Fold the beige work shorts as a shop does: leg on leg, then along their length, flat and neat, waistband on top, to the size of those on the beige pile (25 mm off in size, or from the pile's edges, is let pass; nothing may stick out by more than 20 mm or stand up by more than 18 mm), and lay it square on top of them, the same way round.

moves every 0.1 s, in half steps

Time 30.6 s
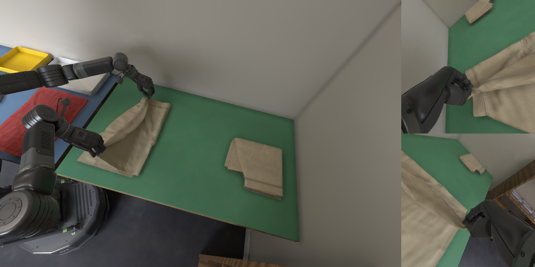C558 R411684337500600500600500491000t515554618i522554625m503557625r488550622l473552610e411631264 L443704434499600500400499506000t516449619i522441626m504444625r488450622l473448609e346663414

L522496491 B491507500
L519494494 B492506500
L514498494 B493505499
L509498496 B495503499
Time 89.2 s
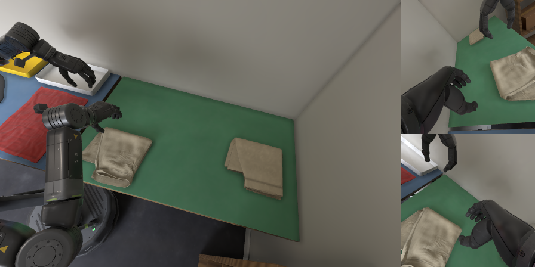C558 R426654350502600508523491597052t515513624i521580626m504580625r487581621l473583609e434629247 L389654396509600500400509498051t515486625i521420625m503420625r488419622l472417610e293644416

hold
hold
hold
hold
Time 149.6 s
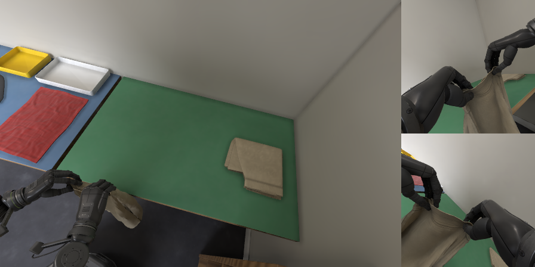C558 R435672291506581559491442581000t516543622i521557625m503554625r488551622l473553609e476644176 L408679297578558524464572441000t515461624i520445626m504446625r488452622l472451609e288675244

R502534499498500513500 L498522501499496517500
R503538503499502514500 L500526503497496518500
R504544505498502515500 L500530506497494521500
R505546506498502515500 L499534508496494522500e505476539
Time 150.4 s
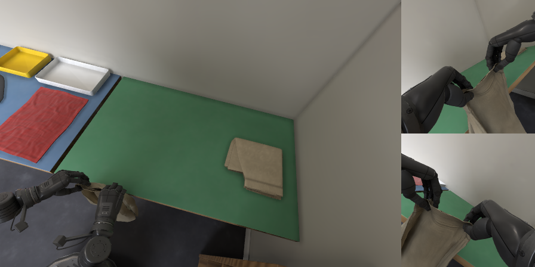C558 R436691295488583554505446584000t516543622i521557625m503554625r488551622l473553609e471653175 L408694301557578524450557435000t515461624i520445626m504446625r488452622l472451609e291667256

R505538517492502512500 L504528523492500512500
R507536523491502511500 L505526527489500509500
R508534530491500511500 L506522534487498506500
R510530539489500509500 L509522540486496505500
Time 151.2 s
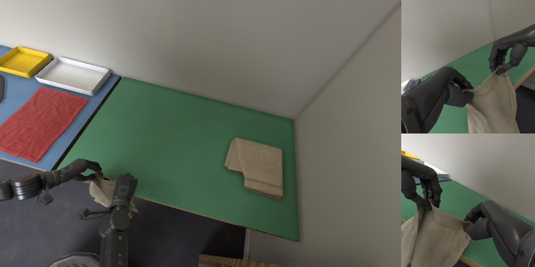C558 R439704308478589541512461591000t516543622i521557625m503554625r488551622l473553609e467646195 L412704315551585511450540423000t515461624i520445626m504447625r488452622l472451609e301660266

R511510549486500502500 L508508546485492498500
R510508545486500502500 L507506542486492496500
R509506540487500501500 L506504537487492498500
R506506532490500501500 L505502533490494498500
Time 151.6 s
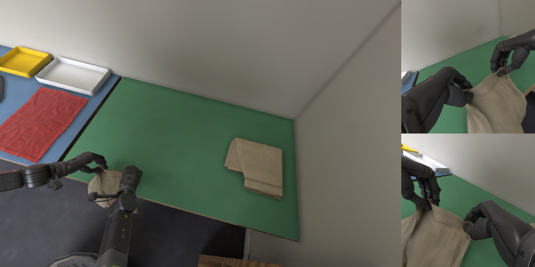C558 R442707319476592531512471595000t516543622i521557625m503554625r488551622l473553609e461632212 L414707325552586504455531416001t515462624i520445626m504446625r488452622l472451609e308655270

R507500526492500499500 L504500526493494498500
R508494515 L502498514496496498500
hold
hold
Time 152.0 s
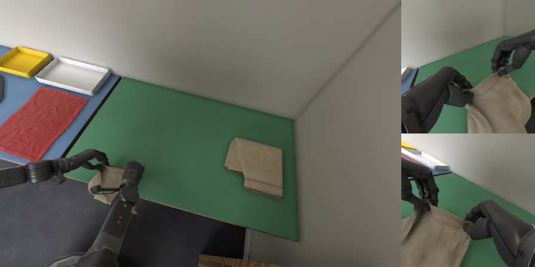C558 R443706322476593529512473596000t516543622i521557625m503554625r488551622l473553609e454624221 L414707328553585503457529414001t515462624i520445626m504446625r488452622l472451609e311653272

hold
hold
hold
hold
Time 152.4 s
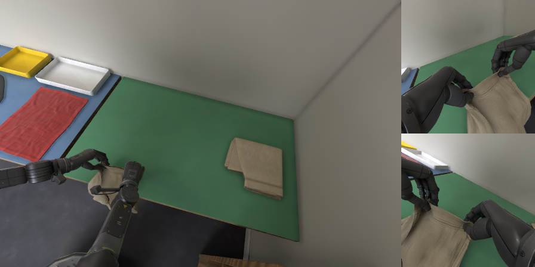C558 R443707321476593529512474596000t516543622i521557625m503554625r488551622l473553609e454624221 L415707328553585503457529414001t515462624i520445626m504446625r488452622l472451609e311653271

R496500495
hold
R499500496
hold
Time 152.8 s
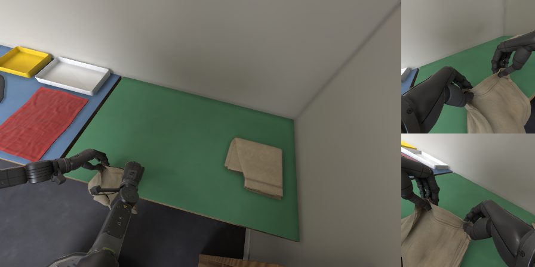C558 R443707321476593529512474596000t516543622i521557625m503554625r488551622l473553609e454624221 L415707328553585503457529414001t515462624i520445626m504446625r488452622l472451609e311653271

hold
hold
hold
B504501500
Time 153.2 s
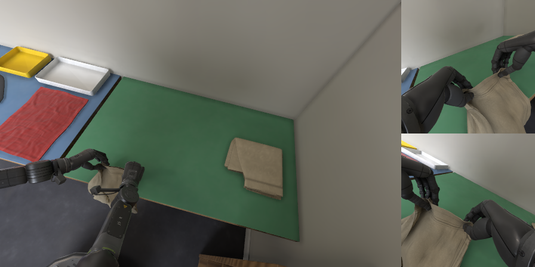C558 R443707321476593529512474596000t516543622i521557625m503554625r488551622l473553609e454624221 L415707328553585503457529414001t515462624i520445626m504446625r488452622l472451609e311653271

B512503500
B522505500
B531506500
B539508500
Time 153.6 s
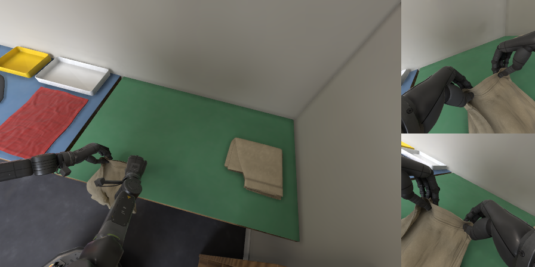C558 R444707328476593529512473596000t516543622i521557625m503554625r488551622l473553609e456624229 L416706335553585503457529414001t515462624i520445626m504446625r488452622l472451609e313653279

B545509500
B550511500
B554511500
B557512499
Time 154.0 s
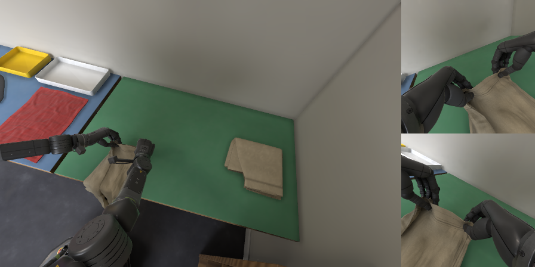C558 R450707352476593529512474596000t516543622i521557625m503554625r488551622l473553609e461624249 L422707359553585503457529414001t515462624i520445626m504446625r488452622l472451609e318653300

B558512499
B558513500
B556512500
B553511500
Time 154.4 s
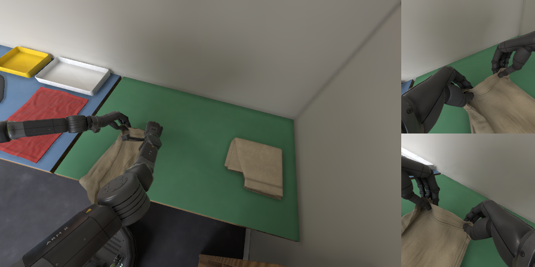C558 R456707377476593528512474596000t516543622i521557625m503554625r488551622l473553609e467624273 L428707383552585503457529414001t515462624i520445626m504446625r488452622l472451609e323653324

B549510500
B544509500
B536508500
B528506500
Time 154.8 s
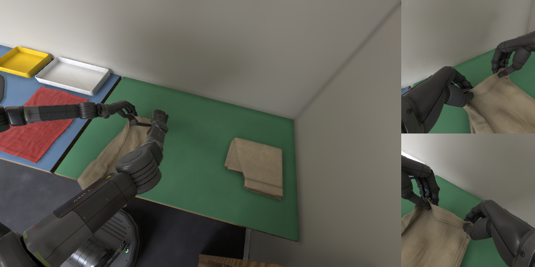C558 R460707394476593528512474596000t516543622i521557625m503554625r488551622l473553609e472624291 L432707400552585503457529414001t515461624i520445626m504446625r488452622l472451609e327653342

B520504500
B511502500
hold
hold
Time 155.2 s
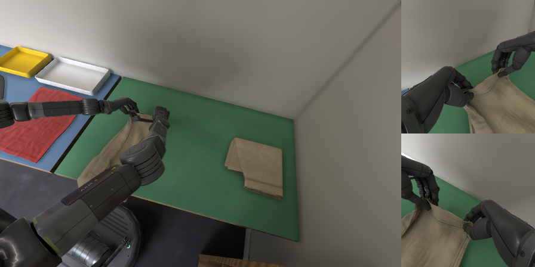C558 R461707398476593528512474596000t516543622i521557625m503554625r488551622l473553609e473624297 L433707404553585503457529415001t515461624i520445626m504446625r488452622l472451609e328653348

hold
hold
hold
hold
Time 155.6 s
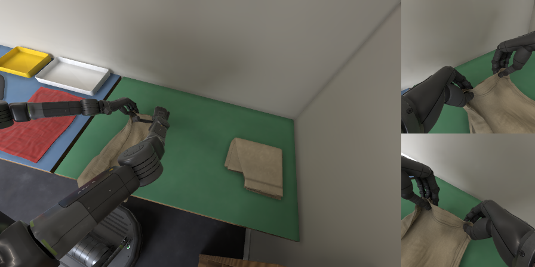C558 R461707397476593529512474596000t516543622i521557625m503554625r488551622l473553609e472624297 L433707404552585503457529414001t515461624i520445626m504446625r488452622l472451609e329653348

hold
hold
hold
hold
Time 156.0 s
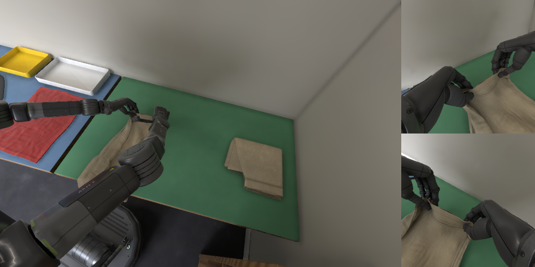C558 R461707397476593529512474596000t516543622i521557625m503554625r488551622l473553609e473624297 L433707404553585503457529415001t515461624i520445626m504446625r488452622l472451609e329653348

hold
hold
hold
hold
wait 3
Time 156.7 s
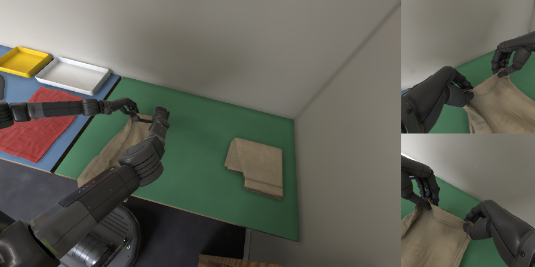C558 R461707397476593529512474596000t516543622i521557625m503554625r488551622l473553609e473624297 L433707404553585503457529415001t515461624i520445626m504446625r488452622l472451609e329653348

R500508500 L500510500501498502500
R500520503 L501520504501496502500
R498526504 L501526504500496503500
R501522504 L500524506500494503500
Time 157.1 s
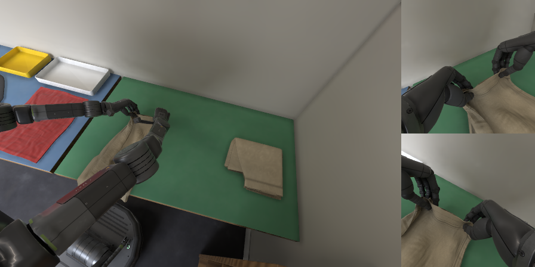C558 R461711398476593528512474596000t516543622i521557625m503554625r488551622l473553609e469627299 L433711405551586504459529414001t515461624i520445626m504446625r488452622l472451609e331654346

R500520503 L500522503
R500516503 L501520502501496502500
R498512501e479524503 L501512504
R500506500t501516493e489520499 L501506502501498502500
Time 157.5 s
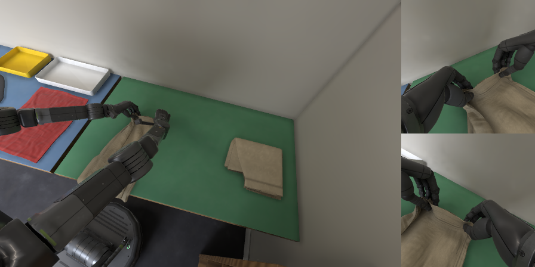C558 R462715400476593528512474596000t516543622i521557625m503554625r488551622l473553609e464631300 L433715406550586506460529413001t515461624i520445626m504446625r488452622l472451609e335656344

R500500500t501511495i500491497m501496498r500502500l499501500 L500500503t502483494i500511496m500504499r500498500l500498500
Rt499500500i500497499m501502500r500506500l499505500 L500498500t501494498i500503498m500499500r500494500l499494500
R500496500t499493502i500501501m500505501r500508500l499508500 L498496501t500503500i500497499m500495500r500492500l500490500
R500496500t499491502i500502500m500505500r500507500l500507500 L498496501t500502500i500498499m500497500r500493500
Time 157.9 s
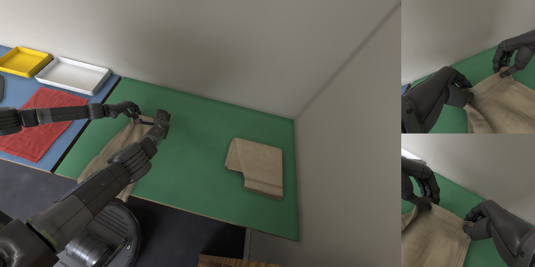C558 R462715400476593529512474596003t515539623i521558625m504557625r488557622l472559609e463632300 L434715407550586506461529413005t515463624i521443626m504443625r488446622l472443609e336656344

Rt499489502i500504500m500506500r500506500l500506500 L498496501t500506500i500495499m500494499r500491500l501492500
R499496498t500495501i500502500m500502500r500502500l501502500 L500494500m500497500r500495500
R499494498t500495500i500504500m500504500r500504500l501504500e500506497 Lt500508500i500493500m500495500r500493500l500494500
R499492498t500499500m500502500e502506496 L500494500t500503500i500497500r500497500
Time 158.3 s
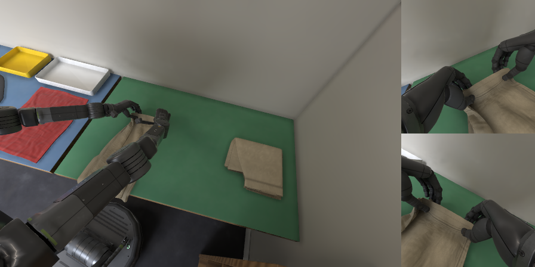C558 R462715401476593528512474596014t515532625i521561625m504561625r488561622l473563609e462633301 L434715407550586506461529413015t515469624i521438625m504439625r488439622l473437609e336656344

R500492497t500496500i500505500m500505500r500505500l500505500e503504500 L500494500t500504500i500496500m500495500r500495500l500495500
R500492497t500498500i500502500m500502500r500502500l500502500 L500492500
R500492497t500495500i500505500m500505500r500505500l500505500 L499494498t500504500i500496500m500496500r500495500l500495500
R499492498t500498500i500502500m500502500r500502500l500502500 L499492498l500497500
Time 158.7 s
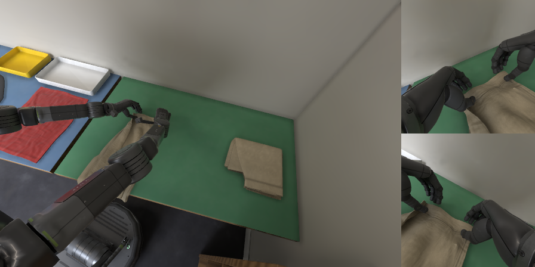C558 R462714401476593529512474596024t515527625i521566625m504567625r488567622l473569609e463633300 L434714408550586506461529413025t515473624i521433625m504433625r488433622l472431609e336655345

R499492498t500495500i500505500m500505500r500505500l500505500 L500492497t500504500i500496500m500496500r500495500l500496500
R497490497t500498500i500502500m500502500r500502500l500502500 L499490498r500497500
R499486496t500495500i500505500m500505500r500505500l500505500 L499488498t500504500i500496500m500495500r500496500l500496500
R499482496t500498500i500502500m500501500r500502500l500502500 L497482497m500497500
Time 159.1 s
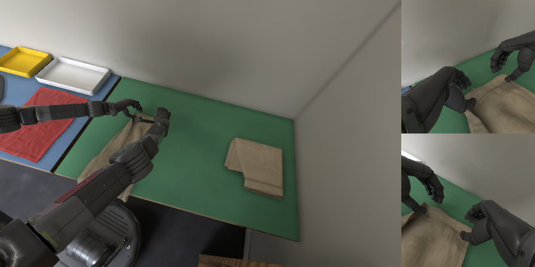C558 R462712401476593529512474596032t515523625i521571625m504571625r488571622l473573609e464631300 L434712408550586506461529413033t515477624i521429625m504429625r488428622l472427610e335655345

R498472494t500495500i500505500m500505500r500505500l500505500 L496472495t500505500i500496500m500496500r500496500l500496500
R498460491t500498500i500501500m500502500r500502500l500502500 L495462494t500503500
R498452491t500495500i500505500m500505500r500505500l500505500 L493454492498498501500t500504500i500496500m500496500r500496500l500496500
R496450490t500498500i500501500m500501500r500501500l500502500 L492452491500498503500
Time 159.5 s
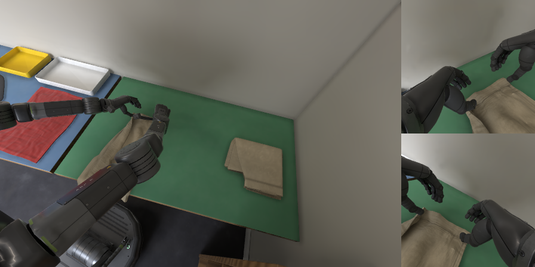C558 R462705400476593529512474596040t515519625i521575625m504575625r488576622l473577609e470624299 L433705407549587506461528412041t515481624i521425625m504424625r488424622l472422610e331653347

R497454487t500494500i500505500m500505500r500505500l500505500 L492452491t500504500i500496500m500496500r500496500l500496500
R497458487t500498500i500501500m500501500r500501500l500501500 L489458491501498502500i500498500r500498500e481482514
R497468487t500495500i500505500m500505500r500505500l500504500 L489466491501498502500t500504500i500497500m500497500r500497500l500496500e482486510
R497478487m500503500r500503500 L489478488500498503500
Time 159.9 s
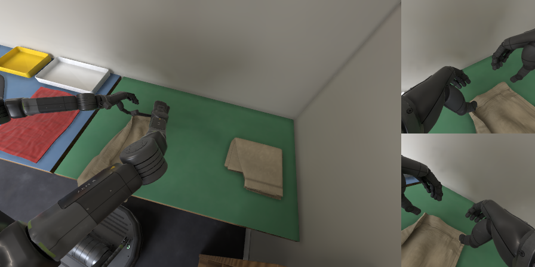C558 R461697398476593529512474596049t514515625i521578625m504579625r488579622l472581609e476617296 L431697405548587508462529412049t514485624i521421625m504421625r488421622l472418610e326650349

R494488481 L488488484500498503500
R494490478 L486490481501498504500
R492492470 L482492473501496504500
R490494464499500498500 L481492469501496504500
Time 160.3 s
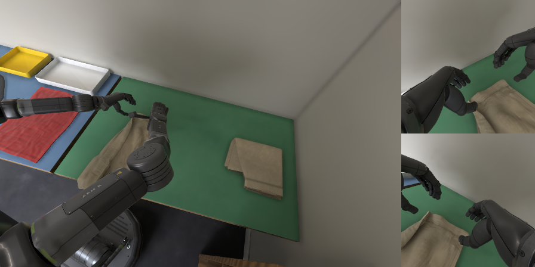C558 R460696394476593529512474596052t514513625i521580625m504580625r487581622l472582609e481617292 L428696402546589509463528411051t514486624i521420625m504420625r488420622l472417610e323651349

R487496458499502498500e530502468 L477494462501496504500
R484496455500502497500e529504469 L476494457501498504500
R485496449e532506461 L472496453502496506500
R484494445500500497500e532508458 L469494447502496506500
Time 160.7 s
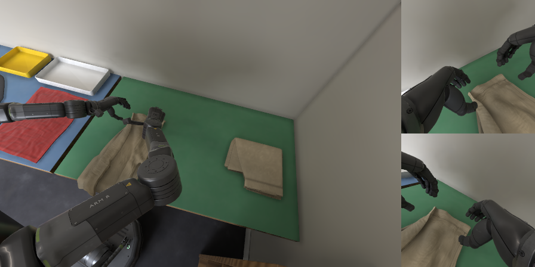C558 R458695386478593529513473596052t514513625i521580625m504580625r488581622l472582609e488617284 L423695394542590511464528411051t514486624i521420625m504420625r488420622l472417610e317654347

R481494439499502496500e533508452 L467496441501496507500
R480494435 L464496438502496509500
R479496431499502496500 L463496434502494509500e472506490
R478498426 L462496430502494509500
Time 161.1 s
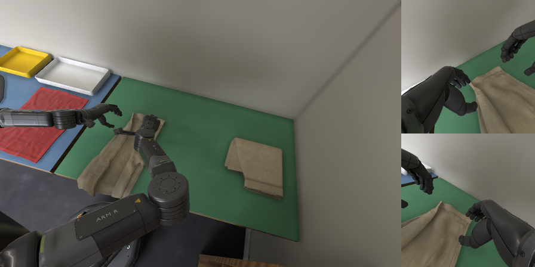C558 R454694371482594529513473595052t514513625i521580625m504580625r488581622l472582609e494620274 L415694380536592514467527410051t514486624i521420625m504420625r488420622l472417610e310656344

R474496422499502496500 L459496427502494509500
R474498416499502496500 L455498422501494510500
R473498415499502496500e520504453 L456498419502494511500
R473498412499502496500 L454498415502494511500
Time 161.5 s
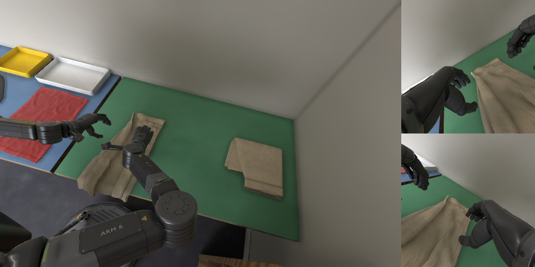C558 R449694356484595529514473595052t514513625i521580625m504580625r488581622l472582609e499622263 L407694366530594517469527409051t514486624i521420625m504420625r488420622l472417610e305659340

R472498408498502494500 L453498411502494511500e484516479
R472500410498502494500 L453498416502492511500e488516481
R481498442 L468498446
hold
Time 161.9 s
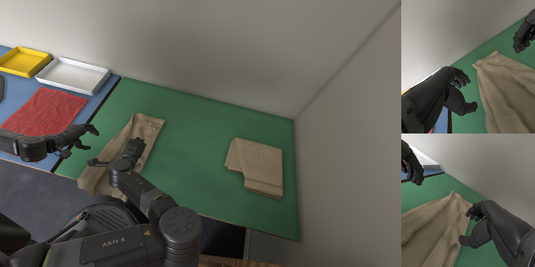C558 R445694339488595528515473595052t514513625i521580625m504580625r488581622l472582609e501624255 L398694350523595520471526408051t514486624i521420625m504420625r488420622l472417610e302662336

L499500498
hold
hold
hold
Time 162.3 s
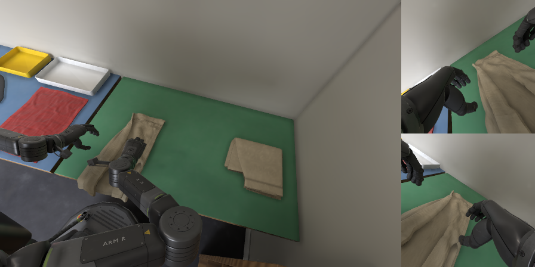C558 R445694340488595528515474595052t514513625i521580625m504580625r488581622l472582609e502624255 L398694351523595520471526408051t514486624i521420625m504420625r488420622l472417610e303662336

hold
R500498500 L500500500
hold
L500500500
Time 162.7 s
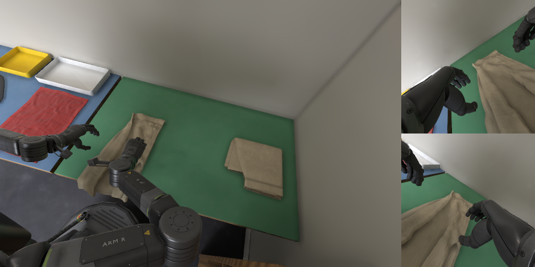C558 R445694340488595528515474595052t514513625i521580625m504580625r488581622l472582609e502623255 L398694351523595520471526408051t514486624i521420625m504420625r488420622l472417610e303662336

hold
hold
B499500500
B492498500
B479496500
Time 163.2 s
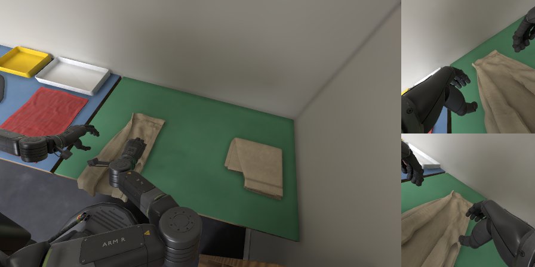C558 R445694340488595528515474596052t514513625i521580625m504580625r488581622l472582609e501623254 L398695350523595519471526408051t514486624i521420625m504420625r488420622l472417610e302662335

B465492500
B453490500
B444488500
B441488500
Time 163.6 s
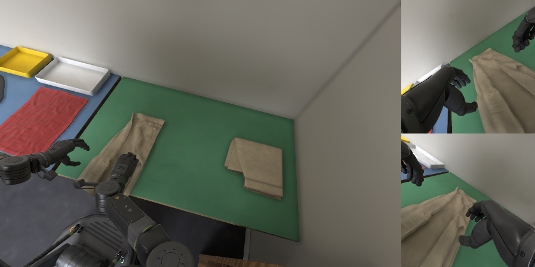C558 R440694321488595528515474595052t514513625i521580625m504580625r488581622l472582609e497623236 L394694332523595520471526408051t514486624i521420625m504420625r488420622l472417610e298662317

B445488501
B454490501
B464492500
B479495500
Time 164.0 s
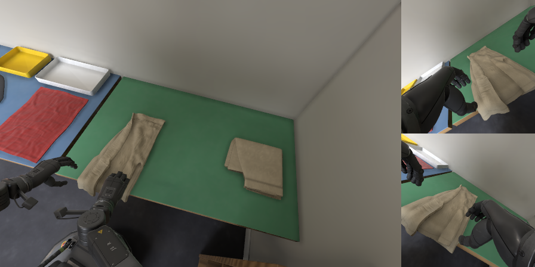C558 R435694299488595528515474595052t514513625i521580625m504580625r488581622l472582609e492624216 L389694310523595520471526408051t514486624i521420625m504420625r488420622l472417610e293662297

hold
hold
hold
hold
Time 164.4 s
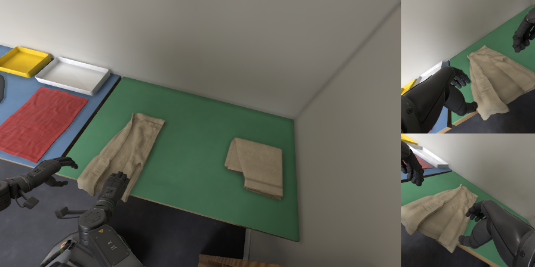C558 R435694300488595528514474596052t514513625i521580625m504580625r488581622l472582609e492623215 L389695311523595520471526408051t514486624i521420625m504420625r488420622l472417610e293662295

hold
R498496494
hold
hold
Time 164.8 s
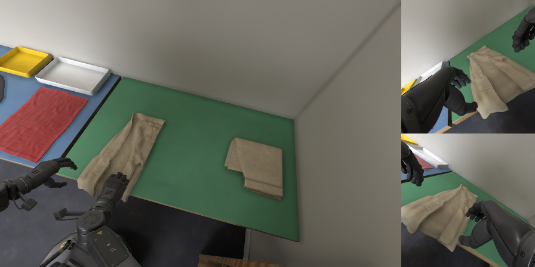C558 R435694299488595528514474595052t514513625i521580625m504580625r488581622l472582609e492623214 L389694310523595520471526408051t514486624i521420625m504420625r488420622l472417610e293662295

hold
R498500494504500499500r500501500l500501500 L498500494504500499500i500499500m500499500r500499500
R497502487507500499500t501499500i500501500m500501500 L497502487507500499500t501501500i500498500r500498500l500499500
R494506481510500496500r500501500l500501500 L496504480510500496500
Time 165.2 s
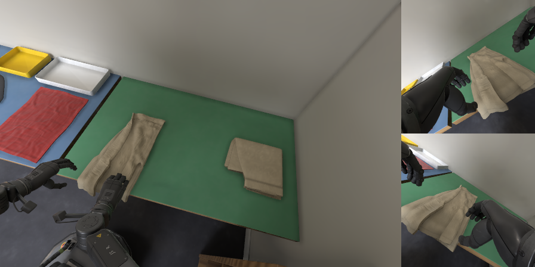C558 R435694298489594531514471595053t515513625i521581625m504581625r487581622l472583609e492625213 L388695309523595523471529409052t515487624i521419625m504419625r488418622l472416610e293663294

R494506478513500497500t500498500i500502500m500502500r500502500l500502500 L496506477513500497500t500502500m500498500l500498500
R492510475516500497500i500501500l500501500 L495510476516500497500r500499500
R492512473516500497500t500498500i500502500m500502500r500502500l500502500 L495512473516500497500t500502500i500498500m500498500r500498500
R492516473517500495500 L495514473517500495500l500499500
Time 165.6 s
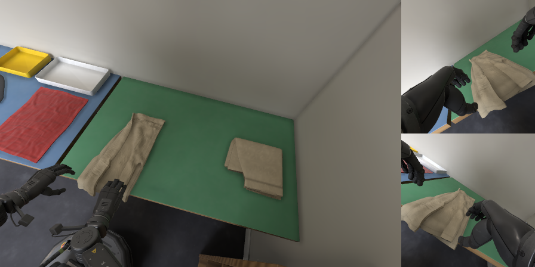C558 R434697293491591541513461591056t515511625i521583625m504583625r487583622l472586609e492631207 L388697304526591533472539412056t515489624i521418625m503417625r487417622l472415610e292666290

R492518473520500496500t500498500i500502500m500502500r500502500l500502500 L495518473520500496500t500502500i500498500m500498500r500498500l500498500
R490522474523500496500 L495522473522500494500
R490524474524500495500t500498500i500502500m500502500r500502500l500502500e489536478 L496524474523500493500t500502500i500498500m501498500r500498500e503516479
R493526477523500493500t500498500 L497526476524500495500t500502500l500499500
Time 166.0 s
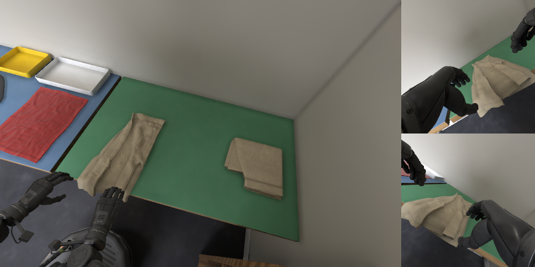C558 R432701289494585553512448585060t515510625i521584625m504584625r487585622l472588609e490638201 L387701300529585545474552419059t515490624i521416625m504416625r487415622l472413610e292670285

R493528480523500493500 L497528479523500496500m500499500
R493532483523500496500 L497532481523500496500
R492532485523500496500 L500532484522500494500
R495534488523500496500 L501536486522500494500
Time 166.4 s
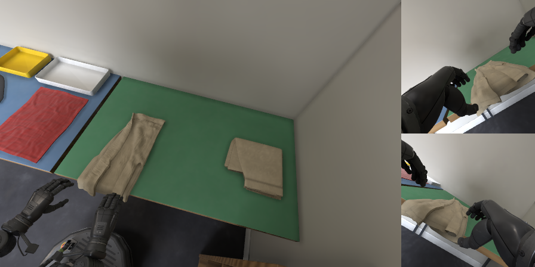C558 R431707286497575566510434575062t515508625i521585625m504585625r487586622l472588609e486646199 L387707296531575558476566428061t515492624i521415625m504415625r487414622l472412610e294674280

R495536491522500494500 L499536490522500494500
R495538491519500494500 L499538490520500496500
R495534494517500495500 L499534493517500495500
R498534494516500497500 L500534494514500495500e519510488
